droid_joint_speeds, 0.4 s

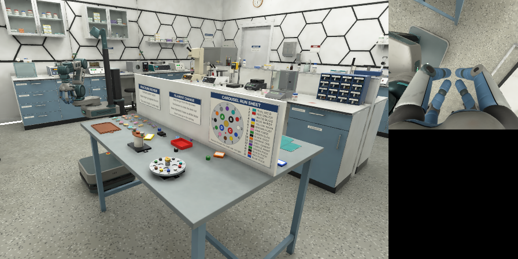R joints -29 -20 -39 143 0 76 70, 303 195 981, 0 0 -100, 94 -34 0, 20, tips 0 -20 157, 20 0 157, 0 20 157, -20 0 157. Torso joints 539. Base. Camera 667 2335 1407, -60 -73 -33, -78 63 2

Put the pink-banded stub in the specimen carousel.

[0.00, 0.00, -0.01, 0.00, 0.00, 0.00, 0.00, 0.87, 0.000, 0.000, 0.000, 0.000, 0.000, 0.000, 0.000, 0.000, 0.000, 0.000, 0.000, 0.000, 0.000, -0.253, -0.001, 0.017]
